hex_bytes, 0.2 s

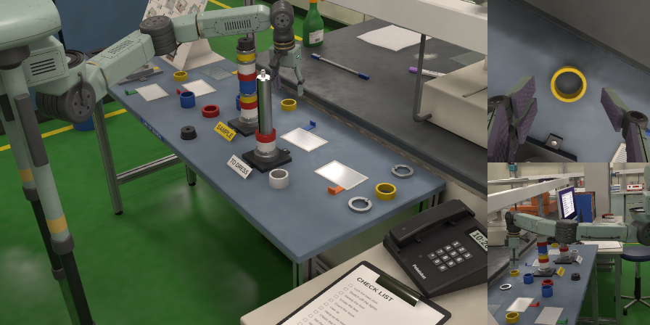R 95 774 1646, 6 99 11, 86 0 -51, 72. Base. Camera 843, -3 53 84, 100 6 0

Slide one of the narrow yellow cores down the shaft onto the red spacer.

80B7FD80B800800800675800800800
